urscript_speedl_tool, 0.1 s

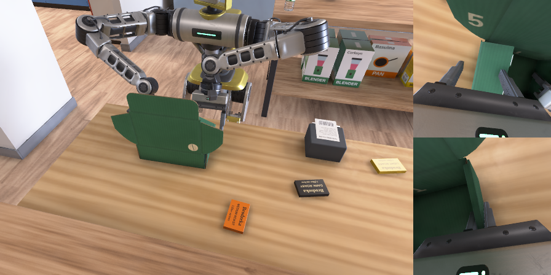R -224 689 708, -9 91 -41, -98 0 20, 9. L 5 584 670, -7 93 -36, -98 0 20, 80. Base. Camera 711, 0 68 73, 100 0 0

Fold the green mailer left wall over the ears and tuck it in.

speedl(in_tool([0.000, 0.000, 0.000, 0.00, 0.00, 0.00]), a=5) # right
rq_move(236) # right
speedl(in_tool([-0.044, 0.013, 0.081, 0.00, 0.17, 0.00]), a=5) # left
rq_move(48) # left
set_base([0.000, 0.000, 0.00])
